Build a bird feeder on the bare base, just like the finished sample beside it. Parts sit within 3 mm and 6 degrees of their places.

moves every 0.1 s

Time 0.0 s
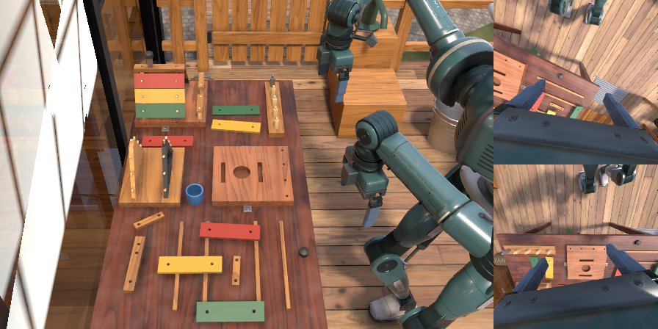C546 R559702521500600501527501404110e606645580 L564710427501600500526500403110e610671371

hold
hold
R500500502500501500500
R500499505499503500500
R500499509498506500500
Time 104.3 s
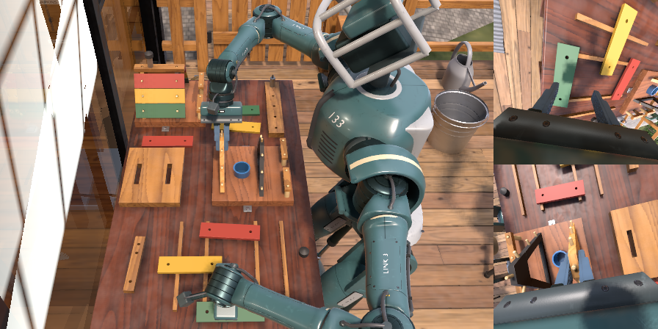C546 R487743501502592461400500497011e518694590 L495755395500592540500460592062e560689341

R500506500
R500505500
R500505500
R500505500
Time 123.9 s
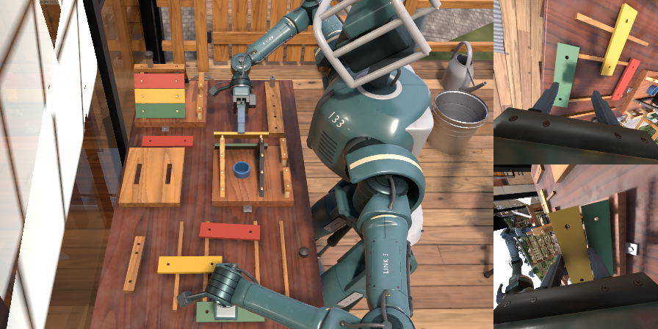C546 R501749522503553416498584553045e557692609 L495755395500592540500460592062e560688341

R500501500
R500501499
R501502497
R501503496
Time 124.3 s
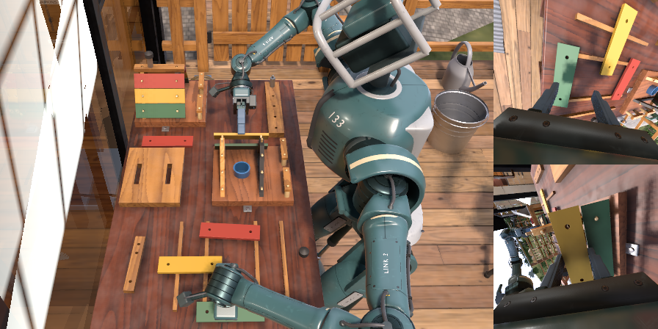C546 R501749522502553416498584553045e557692609 L495755395500592540500460592062e560688341

R500503495
R500503495
R500503495
R500503496
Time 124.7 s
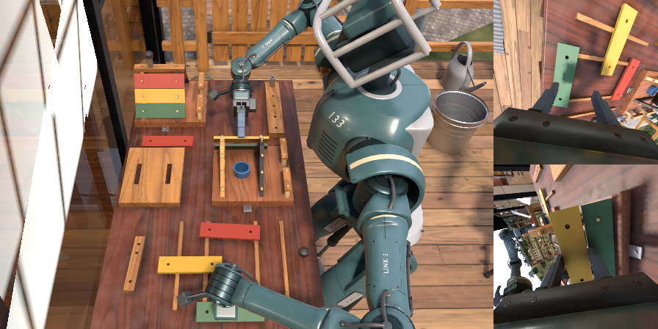C546 R501751519503554416498584553045e555693608 L495755395500592540500460592062e560688341

hold
hold
hold
R500500500500500500510
R500500500500500500507
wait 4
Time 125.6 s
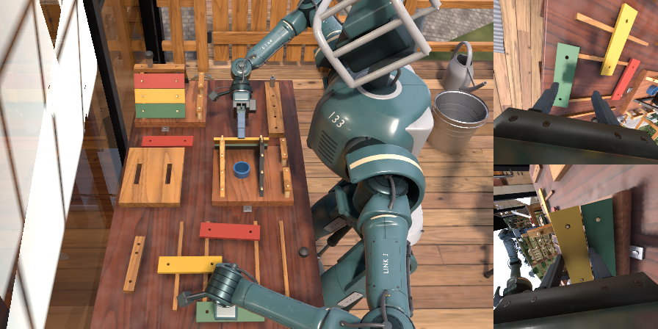C546 R501751519503553416498585553051e555693608 L495755395500592540500460592062e560688341

hold
hold
hold
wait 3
R498495509501500500500
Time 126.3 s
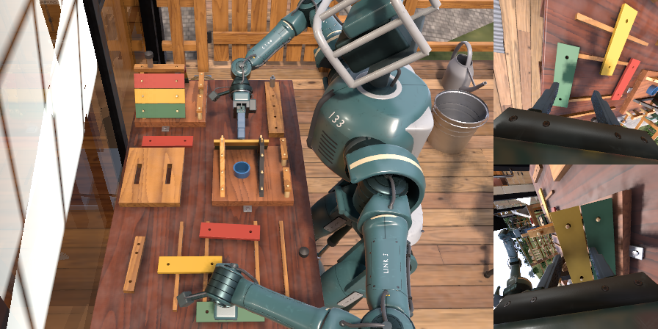C546 R501751519503554416498584554052e555693608 L495755395500592540500460592062e560688341

R494491517503500500507
R482494520509500500500
R469500519516500501500
R461505516519500501500e469500493
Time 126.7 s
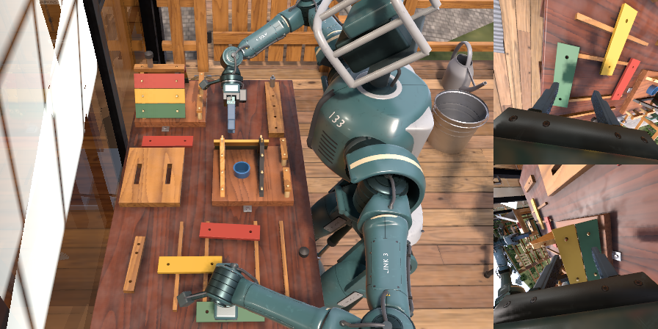C546 R491749528502567426498574567059e553693608 L495755395500592540500460592062e560688341

R459508513519500500500e463498490
R459509511519500500500e461498487
R459510510520500501500e460496484
R459510509520500501500
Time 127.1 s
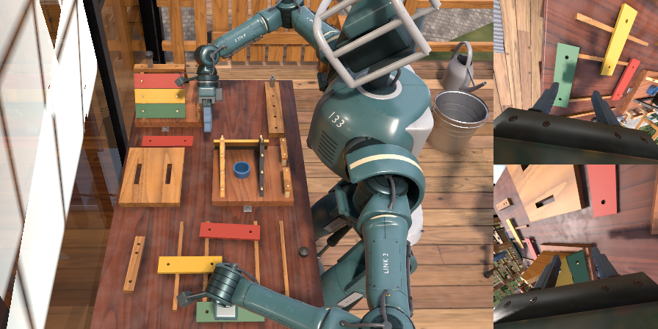C546 R473753533502585448497552585059e536692602 L495755395500592540500460592062e560689341

R458510509520500501500
R459511509519500501500
R460512509519500501500
R460513509520500501500
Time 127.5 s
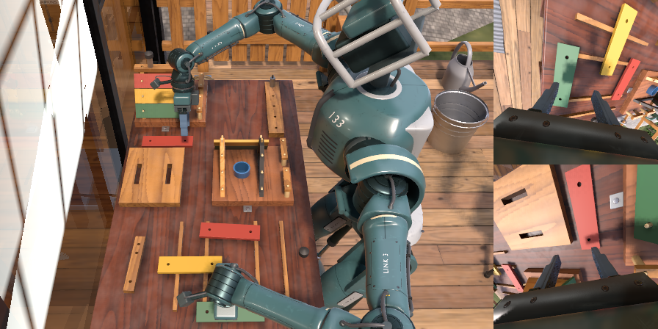C546 R457757536501596471497529596059e519690592 L495755395500592540500460592062e560689341

R461515509519500501500
R468517508517500501500
R475519507515500501500
R486517504509500501500
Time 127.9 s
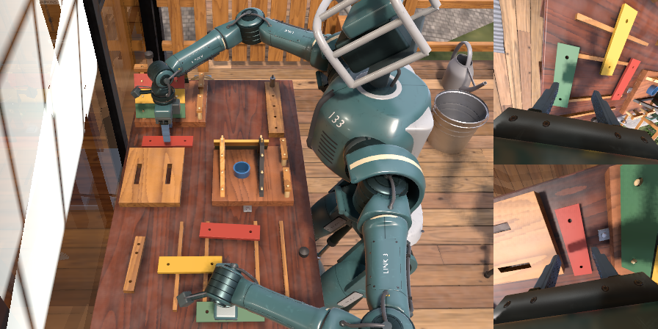C546 R442765540501600498497502600059e506691578 L495755395500592540500460592062e560689341

R495514502504500500500
R500509501
hold
hold
hold
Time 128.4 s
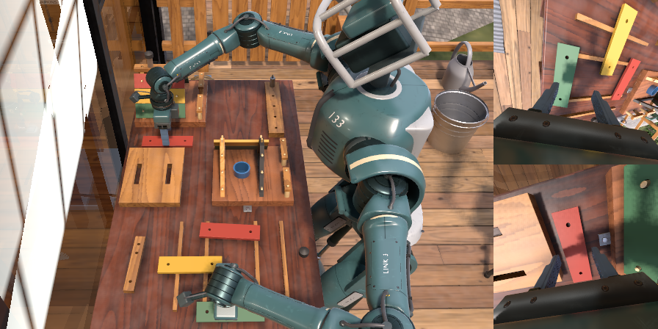C546 R442769540501600500497500600059e505692575 L495755395500591540500460591062e560689341

hold
R500506500500500501500
R500512500
R501513500
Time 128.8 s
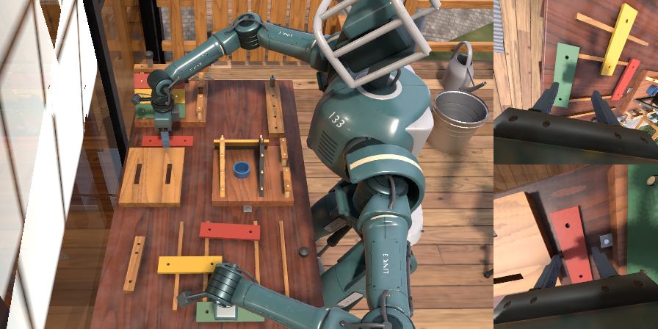C546 R442772540500600500497500600059e505693575 L495755395500592540500460592062e560689341

R500510500
hold
hold
R500500500500500500479
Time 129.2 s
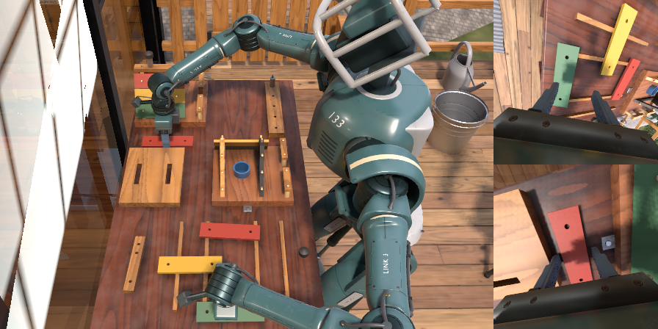C546 R442773540500600500497500600059e504695575 L495755395500592540500460592062e560689341

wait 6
R500500500500500500490
hold
hold
hold
hold
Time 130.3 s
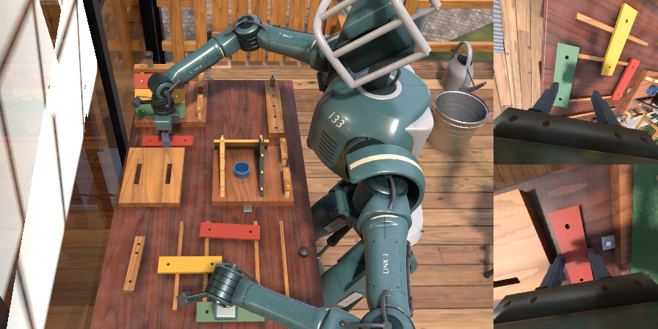C546 R442774540500600500497500600045e504695575 L495755395500592540500460592062e560689341

R502491499499500500500
R506481498496500500500
R517474495490500500500
R527474492485500500500e523490530
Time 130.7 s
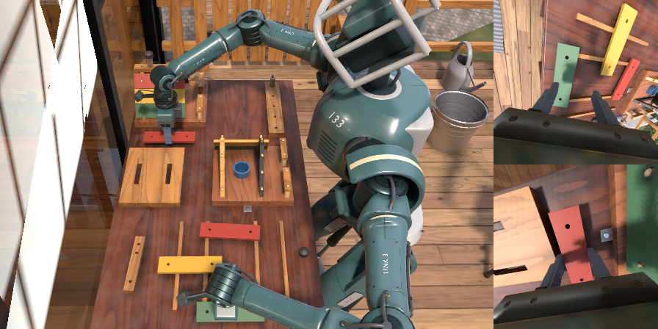C546 R446767539500600493496507600045e508692580 L495755395501591540500460591062e560689341

R533475491483500499500
R536476490482500499500
R538476490481500499500
R538477490481499499500
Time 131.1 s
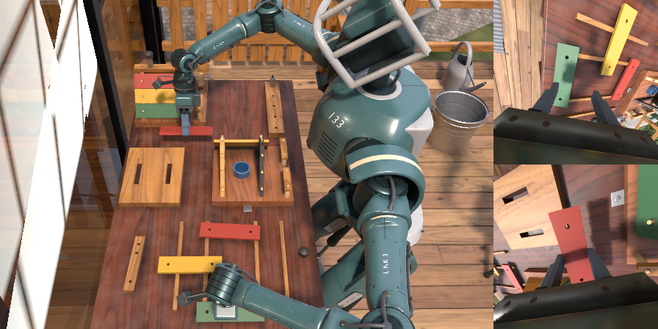C546 R461756535500595468497532595045e522690594 L495755395501591540500460591062e560689341

R538478490482499499500
R539479490482500499500
R540479489481500499500
R539479489481499499500
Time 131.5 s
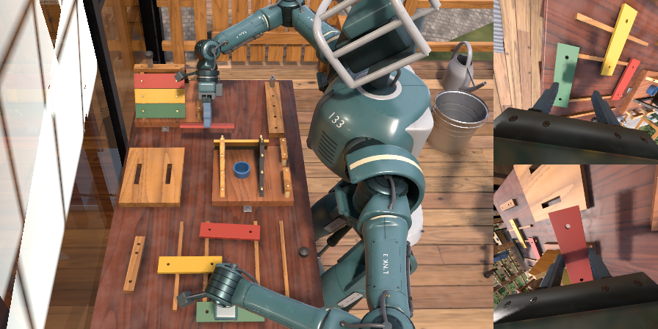C546 R477747531501582443497557582045e539691603 L495755395500591540500460591062e560689341

R538479488482499499500
R539480487482500498500
R538482486482500499500
R534486484483500499500
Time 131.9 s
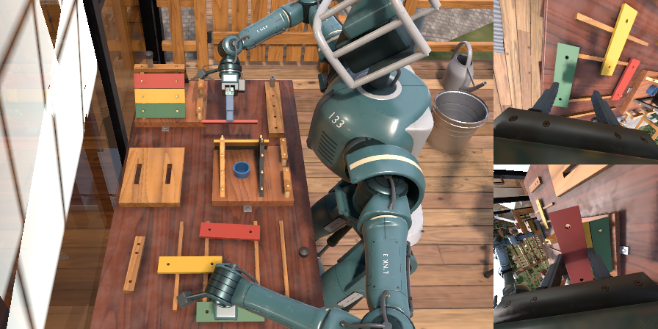C546 R494738525502564424497576564045e555690608 L495755395500591540500460591062e560689341

R523495482488499499500
R512503482492499499500
R505506484
R502507488499500500500
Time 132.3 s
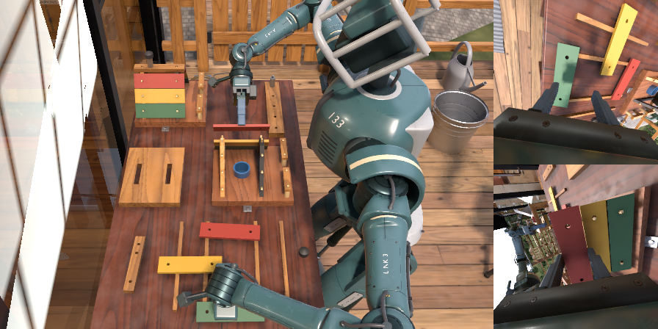C546 R501738518503554416498584554045e557691609 L495755395501592540500460592062e560689341

R501504493
hold
hold
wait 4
R499500500
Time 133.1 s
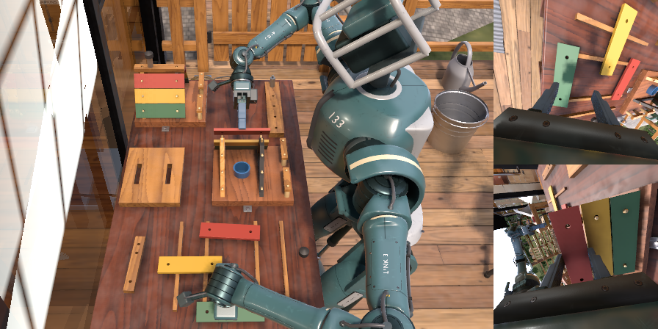C546 R501739516503554416498584554045e556691609 L495755395500592540500460592062e560689341

R499501499
R499502498
R500503496
R500503495
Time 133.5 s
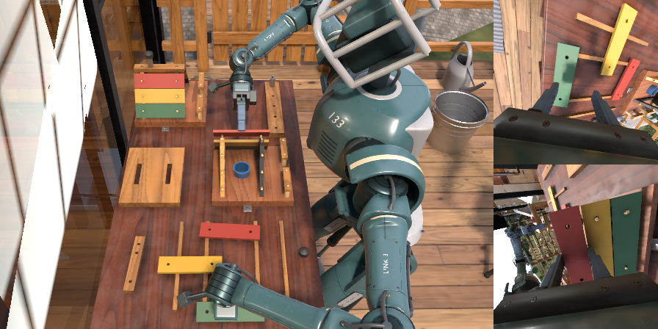C546 R501739515503554416498584554045e555692608 L495755395500592540500460592062e560689341

R500503495
R500503496
R500503496
hold
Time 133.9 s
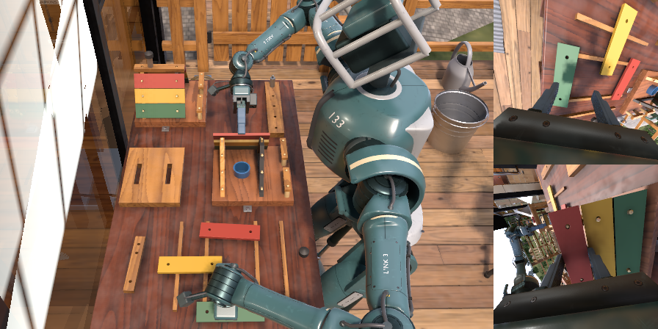C546 R501741513503554416498584554045e553692608 L495755395500592540500460592062e560689341

hold
hold
R500500500500500501510
R500500500500500501507
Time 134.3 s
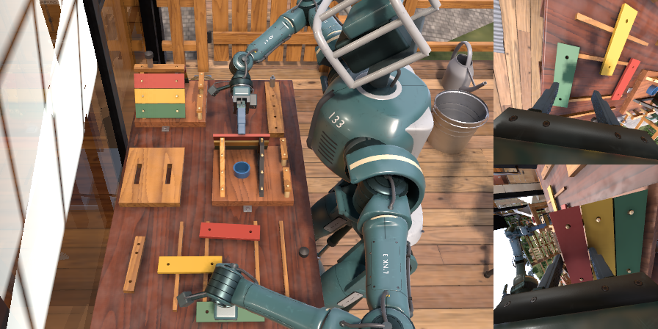C546 R501741513503554416498584554050e553692608 L495755395500591540500460592062e560689341

R500500500500500500500
hold
hold
hold
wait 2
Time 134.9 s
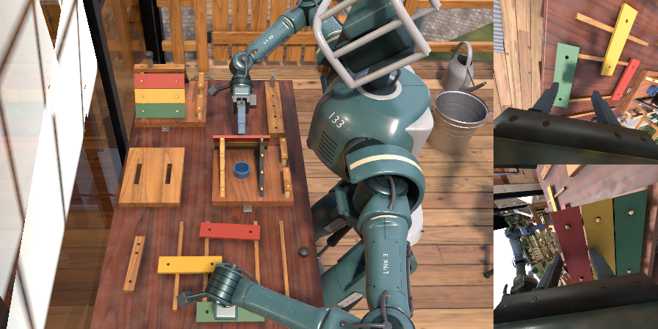C546 R501741513503554416498584554052e553692608 L495755395500592540500460592062e560689341

R500495509501500500500 L502507495500500500490
R500492519503499501486 L504515490500499500500
R501495527508496502500 L504520489
R503501532512493504500 L503521492500499500500
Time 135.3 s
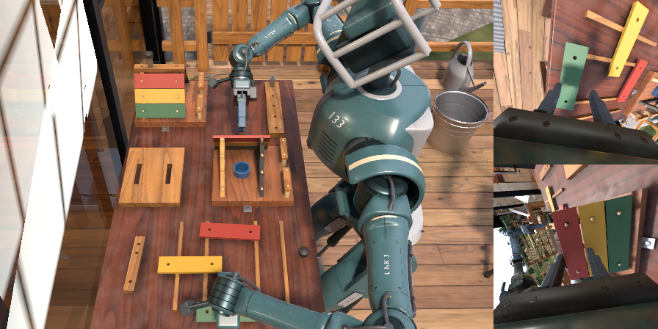C546 R501739520504559419495581558038e557691609 L496761392500591540499460591052e561689340

R503504535515493505500 L502516497
R504506537516492505500 L501511501
R503507537516492504500 L500506502
R503508536516492504500 L500502501
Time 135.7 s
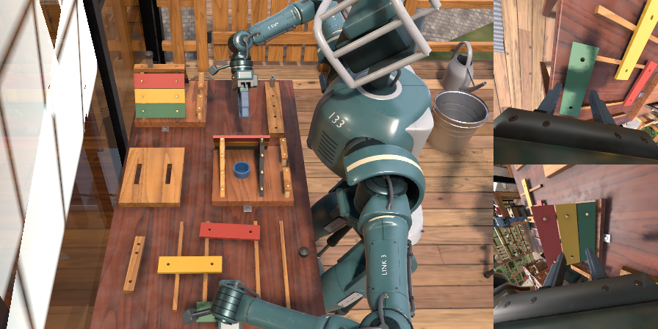C546 R502741536508576435482565574038e562689609 L496766392500591540499460591052e560690341

R503508536516492505500
R503508537517492505500
R503508537517492505500
R503508537516492504500
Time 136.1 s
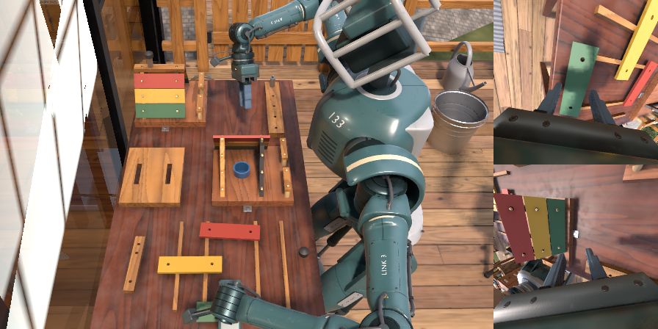C546 R504744552508590457468543584038e566688610 L496766392500592540499460592052e560690341

R503508537516492504500
R503508537517492505500
R503507536516492505500
R503507536516493505500e512502500 Le500499500
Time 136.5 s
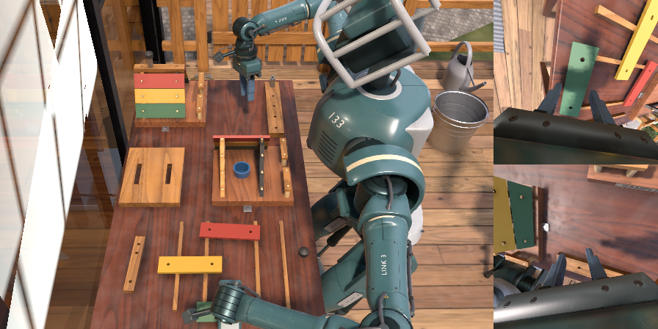C546 R505748568505598480456520587038e570687610 L496766392500591540499460591052e561690341

R502506533514493504500
R501505527512494504500
R501504520509496502500
R501503513506498501500
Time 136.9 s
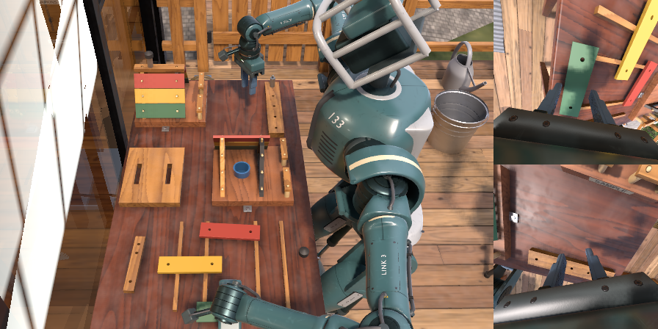C546 R506750580501600498448502585038e574687609 L496766392500591540499460591052e560690341

R500501506503499501500
hold
hold
L500504502
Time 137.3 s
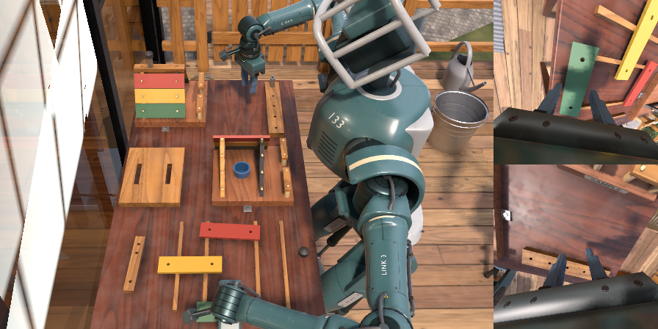C546 R506750581500600501447499585038e575687609 L496766392500591540499460591052e560690341

L500507503501499500500
L500509504
L500508504
L500507503
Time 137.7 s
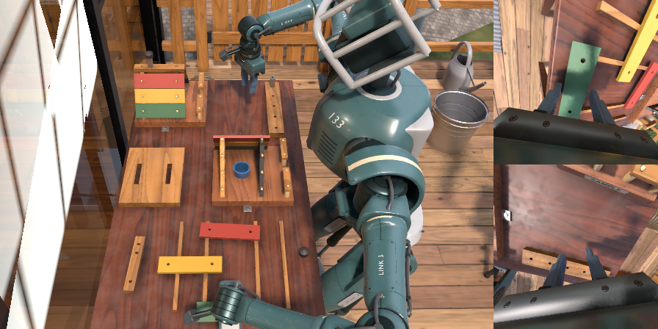C546 R506750581500600501447500585038e575687609 L496769393500591541498459591052e559690341

L500506503
L500504502
hold
L500503501501500500485
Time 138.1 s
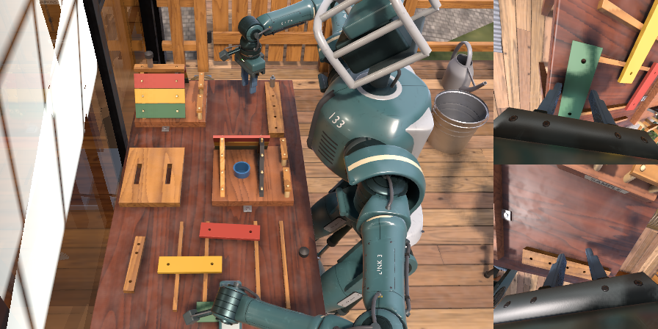C546 R506750581500600501447500585038e575687609 L496770394499591540498460591052e558690341

hold
hold
hold
hold
hold
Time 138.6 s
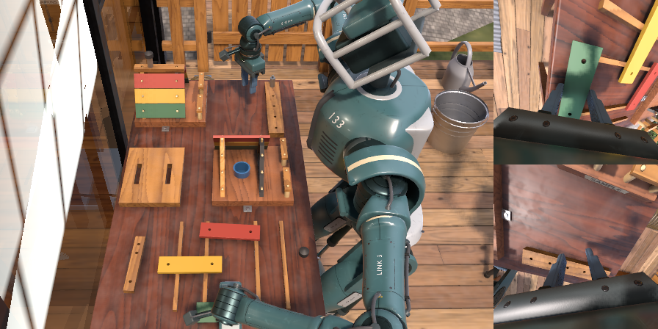C546 R506750581500600501447500585038e575687609 L496770394499591541498459591045e558690341

L500491505502500500490
L501482511503500500500
L502479527506500500500
L504481545510500500500
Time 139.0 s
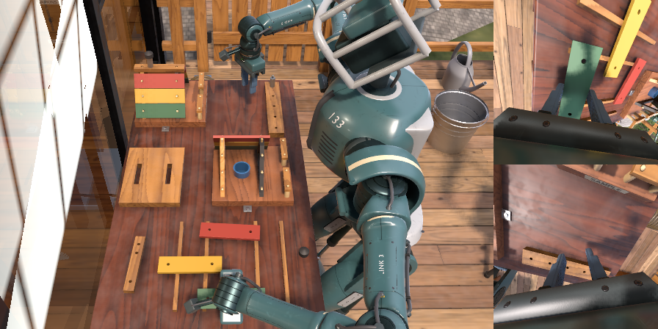C546 R506750581500600501447500585038e575687609 L497764402499588547498453588045e559690341

L505485556512500501500
L505488557512500501500
L505490558512500500500
L504492558512500500500
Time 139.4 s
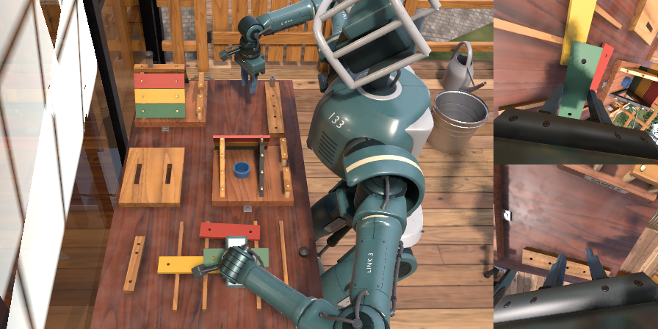C546 R506750581500600501447500585038e575687609 L499759427499579562498438579045e551691342

L504493557512500501500
L504493557512500501500e468505512
L504494558513500501500e463505517
L504495557512500501500
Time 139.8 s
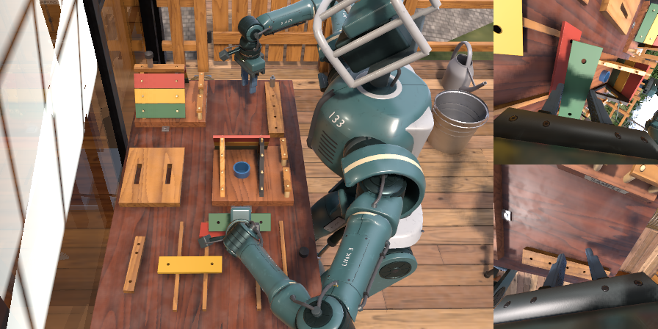C546 R506750581500600501447499585038e575687609 L501756452498566575499425566045e537693348

L504497556512500501500
L503499552511500501500
L502503544509499500500
L500507533506499500500
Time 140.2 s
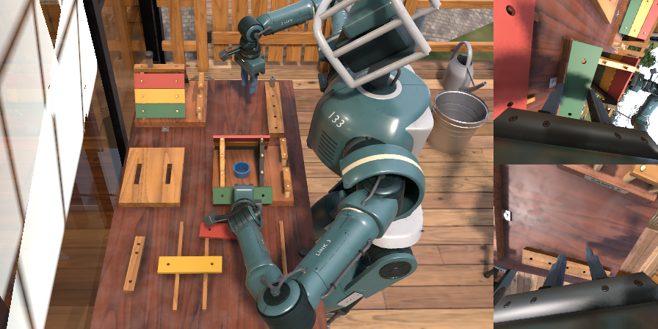C546 R506750581500600501447500585038e575687609 L502756473498555583499417555045e521697358

L499508522503500501500
L500508514e486502514
L500505507
hold
